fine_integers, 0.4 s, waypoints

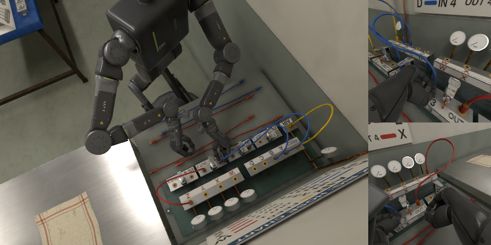R 415 -270 105, 66 21 -72, 31 -95 0, 0, tips 16 39 122, 17 53 122, 6 44 72, -10 41 64, -22 40 58. L 528 -206 62, 38 -59 -72, -89 -45 -10, 2, tips 18 -37 123, 15 -64 126, 7 -45 63, -10 -43 56, -22 -42 51. Base. Camera 595 -443 1076, -29 24 -93, 76 65 -7
41533,-26964,10488,-27736,-4417,-11278,0,1571,3937,12173,1690,5298,12201,633,4368,7196,-960,4056,6407,-2151,3952,5818,52779,-20619,6212,22363,-14265,9779,223,1786,-3726,12256,1536,-6419,12623,672,-4478,6252,-995,-4314,5590,-2179,-4208,5053,0,0,0

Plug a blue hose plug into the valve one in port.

41334,-26629,10546,-28115,-5226,-10678,987,1541,2898,12457,1510,6480,12563,601,4362,7468,-1008,4056,6571,-2142,3853,5915,50370,-16773,10868,22346,-14265,9796,1222,1632,-2885,12422,1465,-6748,12616,673,-4371,6896,-989,-4067,6112,-2130,-3974,5527,1,-2,-3
